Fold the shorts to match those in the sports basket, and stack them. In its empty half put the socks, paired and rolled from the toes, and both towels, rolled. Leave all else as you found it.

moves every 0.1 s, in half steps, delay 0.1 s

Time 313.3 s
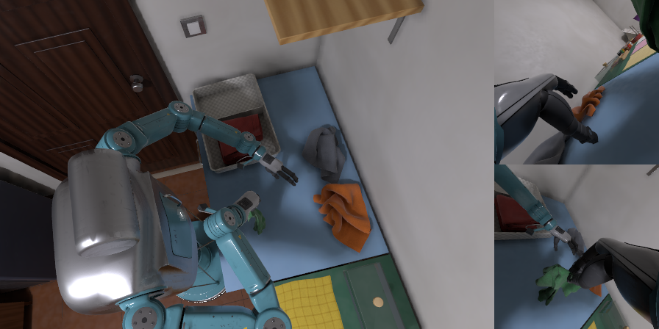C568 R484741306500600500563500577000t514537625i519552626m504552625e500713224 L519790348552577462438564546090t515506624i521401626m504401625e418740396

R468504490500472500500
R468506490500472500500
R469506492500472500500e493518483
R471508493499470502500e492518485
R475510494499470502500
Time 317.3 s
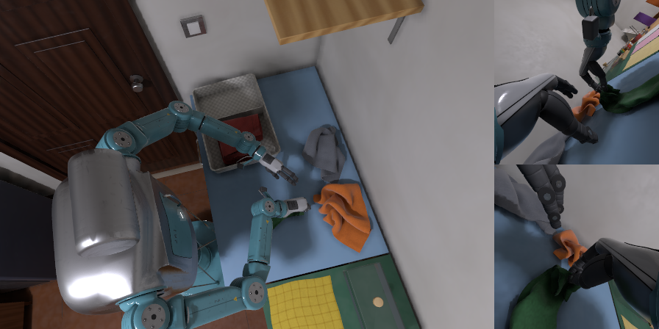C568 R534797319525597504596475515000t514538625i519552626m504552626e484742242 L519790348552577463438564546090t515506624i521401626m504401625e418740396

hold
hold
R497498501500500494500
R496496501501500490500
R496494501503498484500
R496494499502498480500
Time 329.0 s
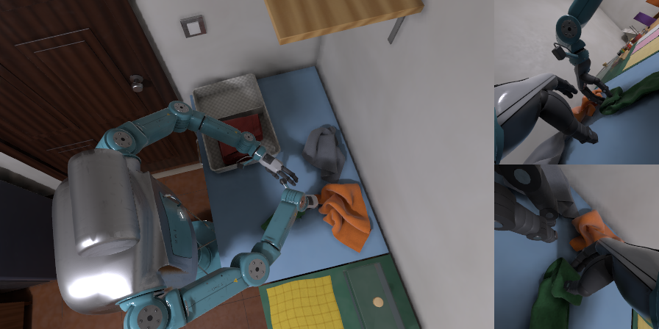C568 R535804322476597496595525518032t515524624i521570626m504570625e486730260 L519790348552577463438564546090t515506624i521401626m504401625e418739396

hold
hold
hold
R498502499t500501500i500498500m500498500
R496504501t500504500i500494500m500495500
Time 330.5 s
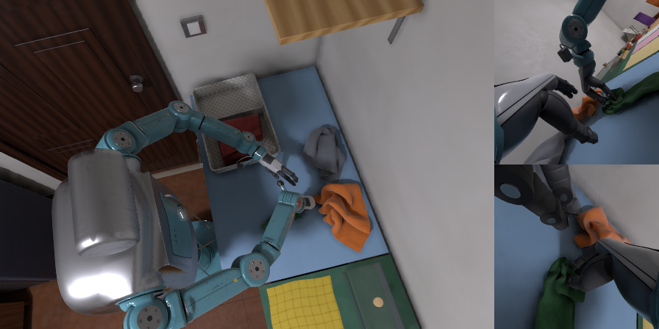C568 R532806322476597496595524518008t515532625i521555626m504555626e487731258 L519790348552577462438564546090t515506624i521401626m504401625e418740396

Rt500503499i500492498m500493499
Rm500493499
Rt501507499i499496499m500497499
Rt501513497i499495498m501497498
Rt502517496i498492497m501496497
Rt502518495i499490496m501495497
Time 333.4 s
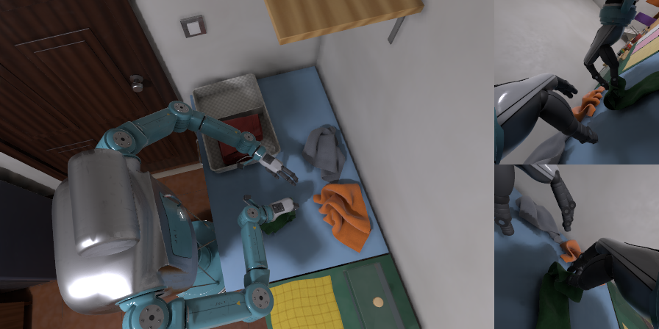C568 R523795319535593512588463529003t515533625i523551626m504552626e489738236 L519790348552577462438564546090t515506624i521401626m504401625e418740396

R498502499501498496500
R496502499502498492500
R492504498504498487500
R490506497506496483500
R489508496506496483500e493510496
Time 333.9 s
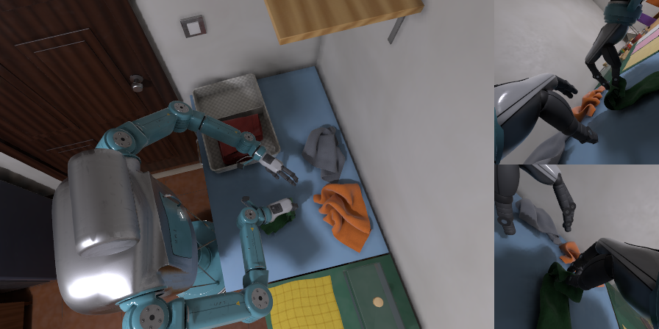C568 R522795319540591514586458530003t515533625i523551626m504552626e488739236 L519790348552577462438564546090t515506624i521401626m504401625e418740396

R487508496506496483500e492510498
R486508498507496483500
R485510495507496483500
R485510493506496483500
R483512493506496483500
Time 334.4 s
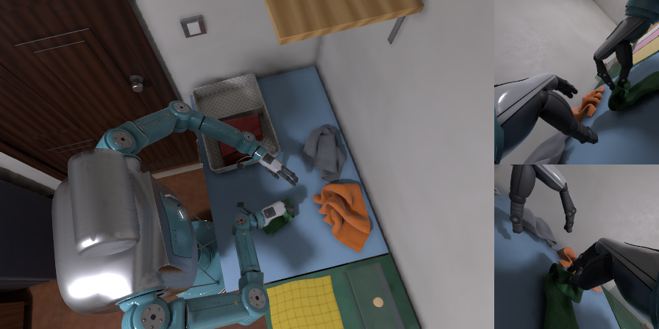C568 R519797318554581522576442530003t515534625i523551626m504552626e484743234 L519790348552577462438564546090t515506624i521401626m504401625e418740396

R481510494507496483500
R480512491507496483500
R480512491505496485500
R478512491505496485500
R482508492506496487500
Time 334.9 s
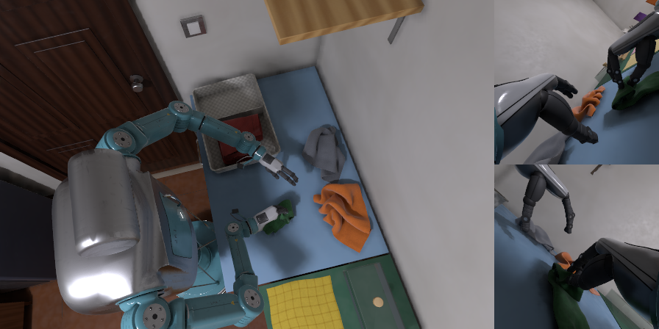C568 R514799317563572527566431529002t515534625i523550626m504552626e481747233 L519790348552577462438564546090t515506624i521401626m504401625e418740396

R485508495505496491500
R492504498
hold
hold
hold
R501500498499502502500t501514496i498492497m500495497
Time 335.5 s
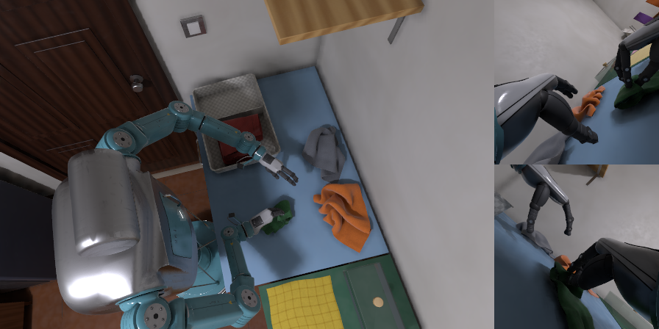C568 R512801316567567531561426528002t515534625i523550626m504552626e479749233 L519790348552577462438564546090t515506624i521401626m504401625e418740396

R501498498497502503500t501506498i498501500m500503499e508492502
R500496500497500503500t500496499i499512501m500513500
R499494502499500504500t500490499i499513499m501512499
R500496500498500506500t500488500i499517499m500514499
R501496498498500506500t500492500i499511499m500508499
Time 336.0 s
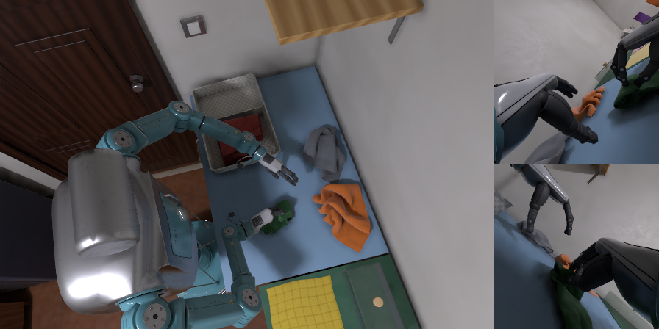C568 R511800316566569530563428529018t515529624i521561626m504564626e480748233 L519790348552577462438564546090t515506624i521401626m504401625e418740396

Ri500506500m500504500
Rt501500500
hold
hold
R504490501496500505500
R507478504494500513500
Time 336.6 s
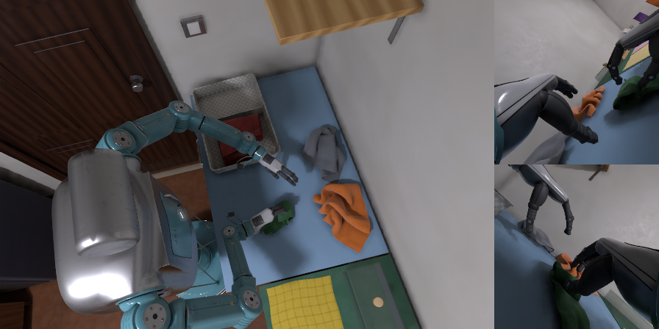C568 R511800315564571529564429529030t515524624i521570625m504569625e481747232 L519790348552577462438564546090t515506624i521401626m504401625e418740396

R510468507491500520500
R512464508488500525500
R515470507486502529500
R515478507488502530500e527466500
R515484505488502530500
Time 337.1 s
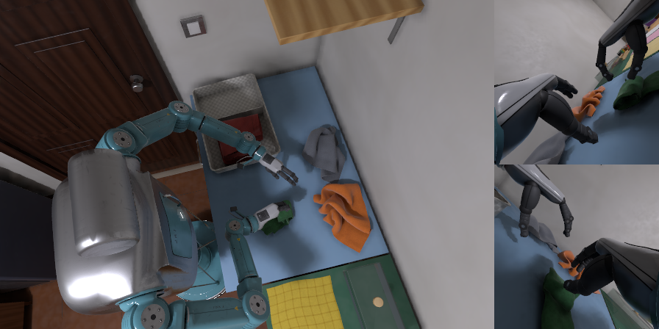C568 R514793317547586521578448535030t515524624i521570625m504569625e488739230 L519790348552577462438564546090t515506624i521401626m504401625e418740396

R518486504487502527500
R517490506486502529500
R520490504488502530500
R520492504488502530500
R520494502489502528500
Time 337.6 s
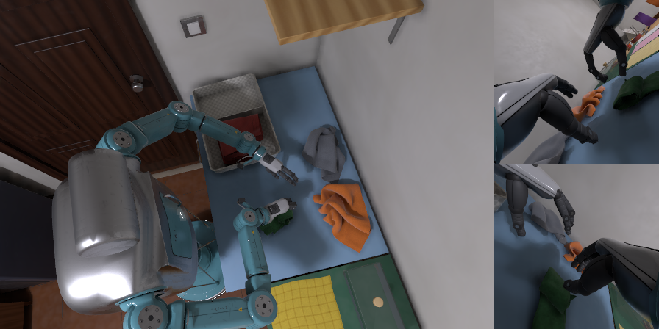C568 R517790317526596511588472538030t515524624i521570625m504569625e492734232 L519790348552577462438564546090t515506624i521401626m504401625e418740396

R516496503491502522500e514474515
R512498502493500517500
R508498502497500510500
R502500501499500504500
hold
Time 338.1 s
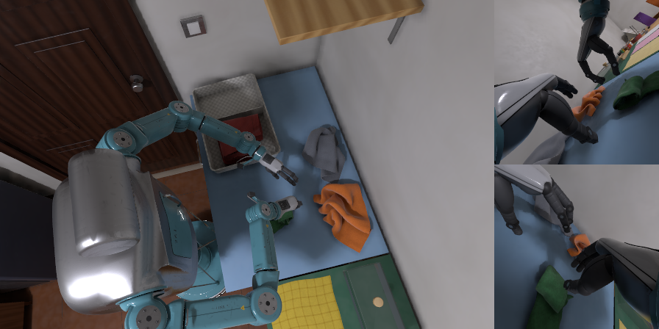C568 R520790318508600503592491538030t515524624i521570625m504569625e494728234 L519790348552577462438564546090t515506624i521401626m504401625e418740396

R500500500
hold
R502502501499502502500t500499500i500501500m500501500
R506504502498504508500
R508508502495506515500
R511514504493508523500
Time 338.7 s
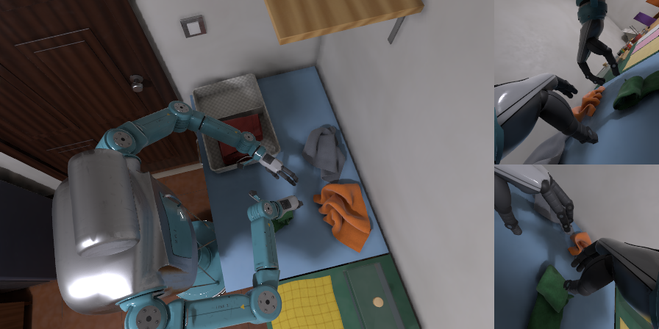C568 R521791318503600501593497536032t515524624i521570625m504570625e494728236 L519790348552577463438564546090t515506624i521401626m504401625e418740396

R513520504491510527500
R511524504491512527500
R508526502492510525500
R506530502493508521500
R504532501496506513500
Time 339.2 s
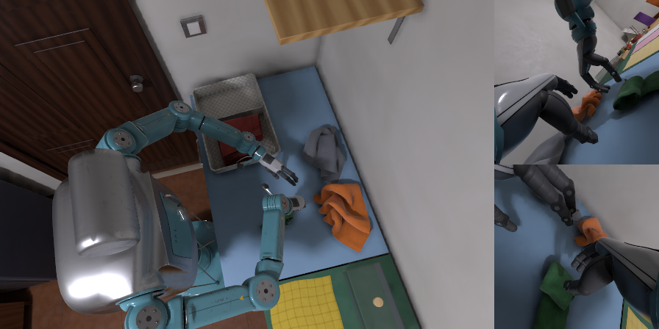C568 R522797319480598494594521527032t515524624i521570625m504570625e493728244 L519790348552577463438564546090t515506624i521401626m504401625e418740396

R502538501498502506500
R500538500
R499532497
R501520498
hold
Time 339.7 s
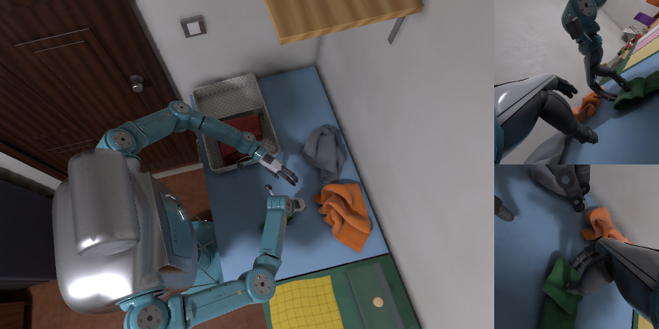C568 R522805318477597493594524526032t515524624i521570625m504570625e490732247 L519790348552577462438564546090t515506624i521401626m504401625e418740396

hold
hold
R498500499t500504500i500496500m500496500
R496502501t500505500i500495500m500495500
Rt500505500i500495500m500495500
R496502499t500505500i500495500m500495500
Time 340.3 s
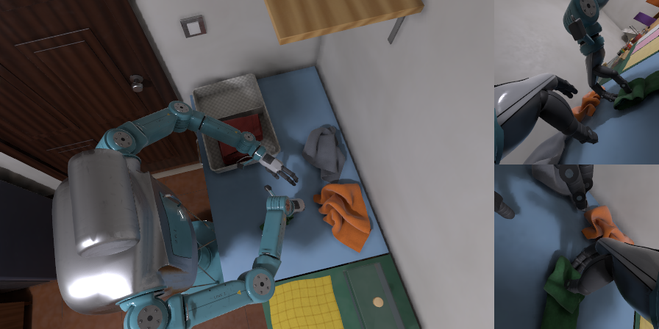C568 R522806318477597493594524526024t515527625i521566625m504566625e490732247 L519790348552577462438564546090t515506624i521401626m504401625e418740396

R496502499t500505500i500495500m500495500
R494504498t500505500i500495500m500495500
Rt500505500i500494500m500495500
R496504499t500506500i500494500m500495500
R496504499t501506500i500494500m500494500
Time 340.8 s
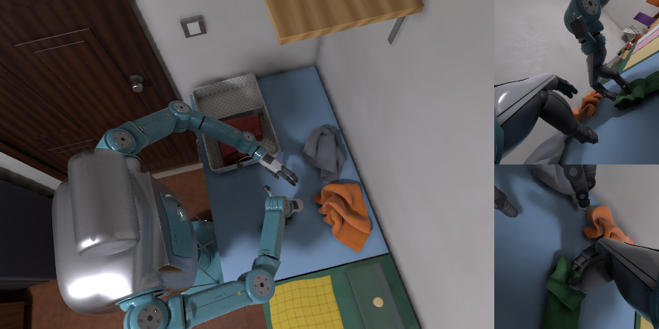C568 R521806318477597493594524526012t514532625i521559626m504559626e490732247 L519790348552577462438564546090t515506624i521401626m504401625e418740396

R494504498t501507500i500494500m500494500
Rt501508499i500493499m500494499
Rt501509499i500493499m500493499
Rt501504499i500492498m500493499
Rm500493499
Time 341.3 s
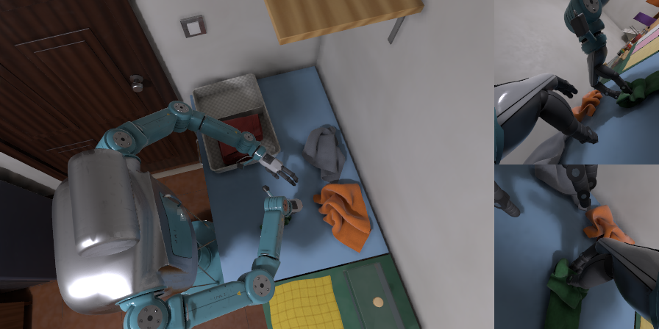C568 R520806318477597493594524526004t514534626i522554626m504554627e490733246 L519790348552577462438564546090t515506624i521401626m504401625e418740396

Rt501509498i499496499m500497498
Rt501514497i498495498m500497498
Rt502518495i498492497m501496497
Rt502519494i499490496m501494497
hold
R499504497501500498500e503494497
R497498497502500494500
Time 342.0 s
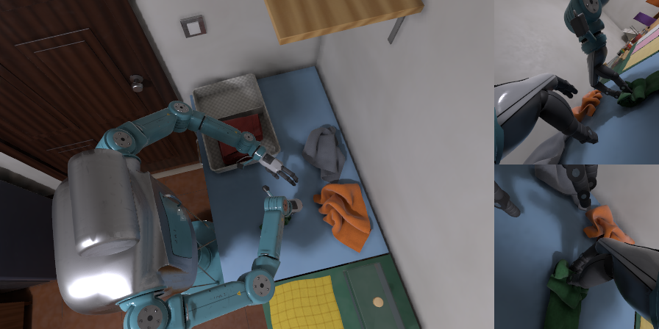C568 R520806318477597494594524526003t514535626i522552626m504553627e490732246 L519790348552577462438564546090t515506624i521401626m504401625e418740396

R496490494504498489500
R492484493506496483500
R488480492507496477500
R485478493507496477500
R487478494507494477500t502517495
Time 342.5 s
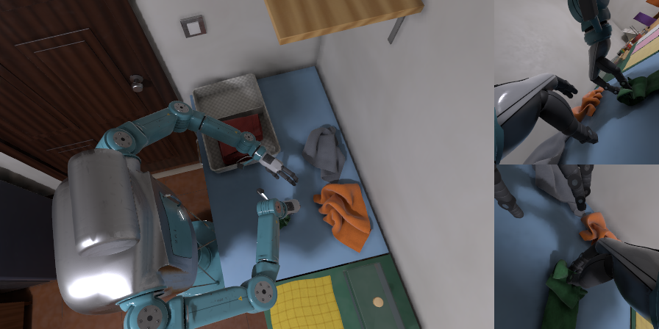C568 R519802317489599497595511529002t514536626i522553626m504554627e492732241 L519790348552577462438564546090t515506624i521401626m504401625e418740396

R488482492507494477500
R485486493507492477500
R483486493507492477500
R483488493509492478500
R484488491509492478500
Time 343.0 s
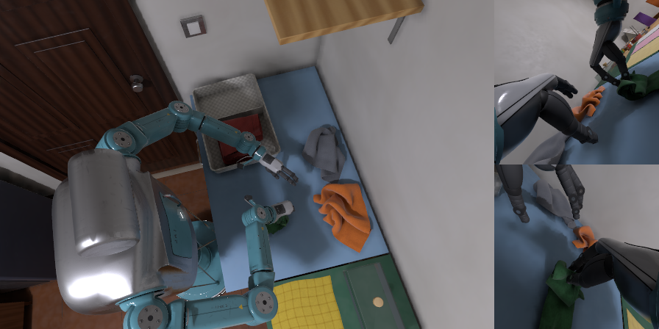C568 R516798316510599504593489535002t515536626i522553626m504554627e491734233 L519790348552577462438564546090t515506624i521401626m504401625e418740396

R484490491509492478500e498506480
R482492492509494478500
R483494493509494480500
R485498493506494483500
R491498495504496489500
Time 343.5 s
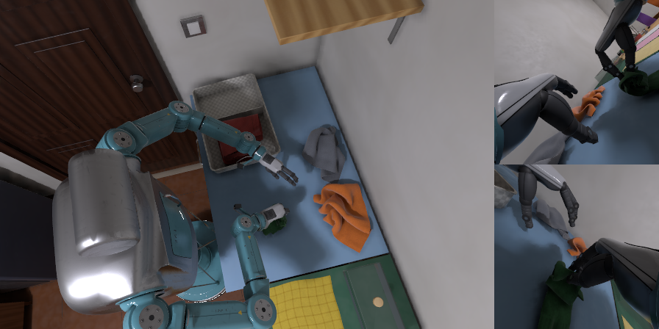C568 R512795313530594515586466539002t515536626i522553626m504554627e490737227 L519790348552577462438564546090t515506624i521401626m504401625e418740396

hold
hold
hold
R496502499501498496500
R492502498504496493500
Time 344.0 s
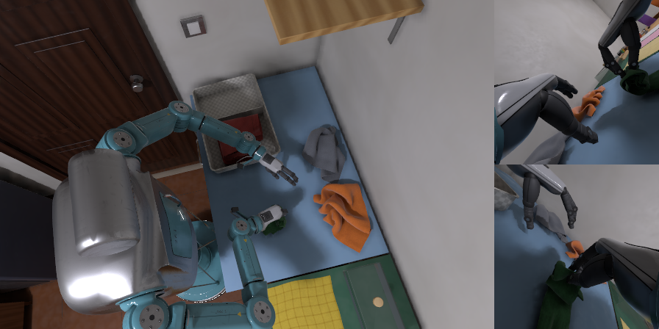C568 R511795313534592517583462540002t515536626i522553626m504554627e489737226 L519790348552577462438564546090t515506624i521401626m504401625e418740396

R489504494506494487500
R488506492507494483500
R484508491508494482500
R484508491510494482500e489512488
R483508488510492482500e491510489
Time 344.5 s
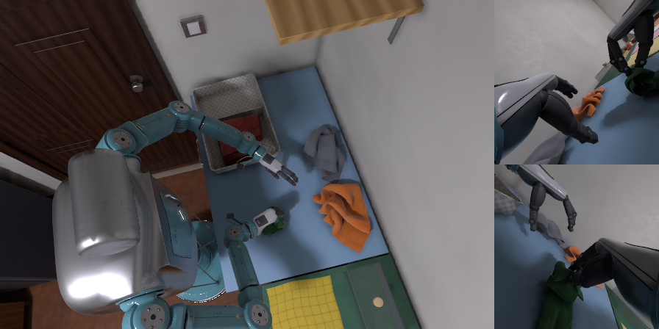C568 R508796312544586524576450541002t515536626i522553626m504554627e487740224 L519790348552577462438564546090t515506624i521401626m504401625e418740396

R483508488508492482500
R483510488507494483500
R483510488508496488500
R481510486508496488500
R481510486508494488500
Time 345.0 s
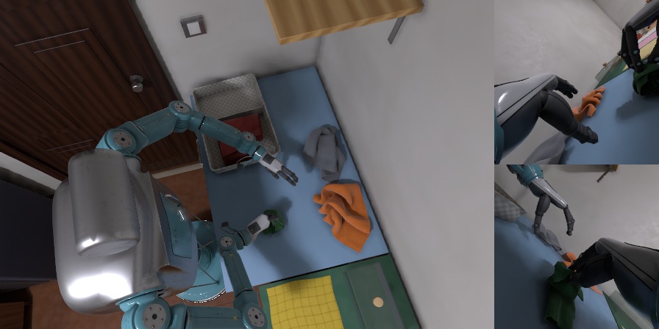C568 R504797309554577533566437541002t515536626i522553626m504554627e484744221 L519790348552577462438564546090t515506624i521401626m504401625e418740396

R480512485508494488500
R478510484508494488500
R481508488506496489500
R487506489504498493500
R493504496
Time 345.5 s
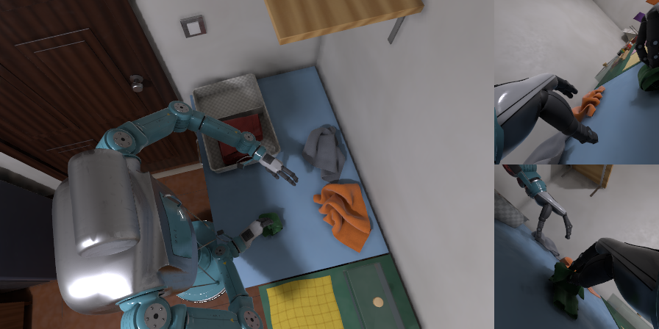C568 R499799305560569541557428539002t515536626i522553626m504554627e480747218 L519790348552577462438564546090t515506624i521401626m504401625e418740396

hold
R500500500
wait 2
R500498500t501514496i498492497m500495497
R500496500497498501500t501504498i499502499m500504498
R502496501497498503500t501492499i499511499m500512499
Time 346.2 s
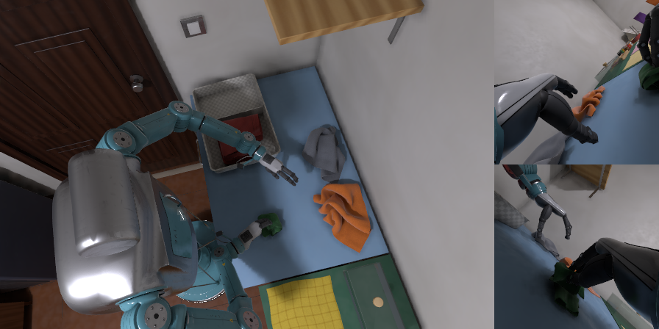C568 R499799305560569541557427539003t514537625i522554626m504555626e480747217 L519790348552577462438564546090t515506624i521401626m504401625e418740396

R500496500496500505500t501488499i500516500m500512499
R500496500t501486499i500515499m500513499
R500496500497500503500t500492500i500508500m500507500
Rt500497500i500502499m500503500e508492502
R500498500i500499500
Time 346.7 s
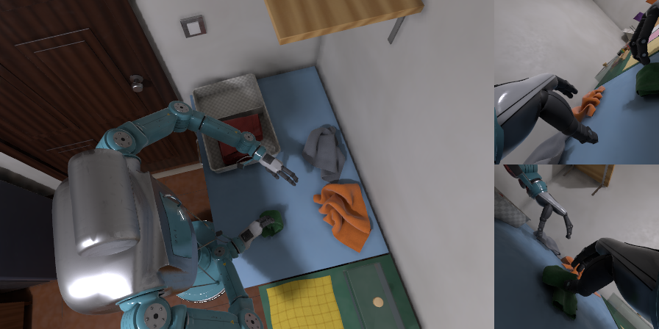C568 R499799305558572539559430541031t515524624i521570625m504570625e481746216 L519790348552577462438564546090t515506624i521401626m504401625e418740396

hold
hold
R500498500499500502500
R501488503498502506500
R505476504494504511500
R507466504491504516500
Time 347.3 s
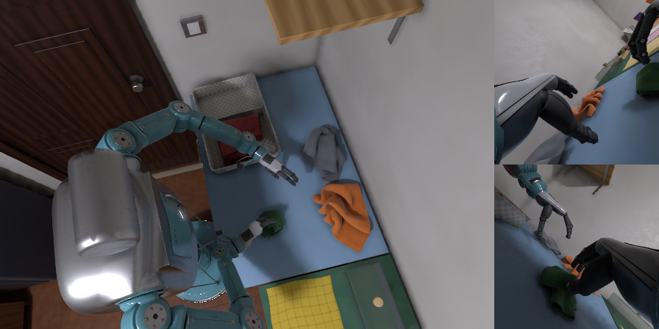C568 R499797305556574538561432541030t515524624i521569625m504570625e483744216 L519790348552577462438564546090t515506624i521401626m504401625e418740396

R508460502487506521500
R511460499484504524500
R512466495484500524500e530458493
R514474490486500525500
R516480484486500525500
